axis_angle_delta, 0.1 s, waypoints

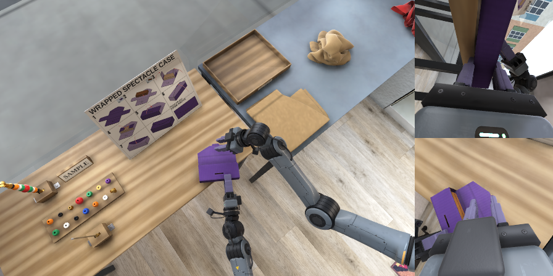R 781 -258 892, 56 32 -76, 38 -92 -11, 30. L 679 -166 843, 63 -78 0, 0 0 100, 40. Base. Camera 657 20 1872, 18 -27 -95, -83 -55 0

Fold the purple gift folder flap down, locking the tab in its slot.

right position: 0.5 -1.6 -1.5; rotation: 0.16 -0.60 0.78 8.6
left position: 0.1 0.1 -0.2; rotation: 0.01 0.00 -1.00 5.5; gripper: 3.0
base: 0.0 0.0 0.0
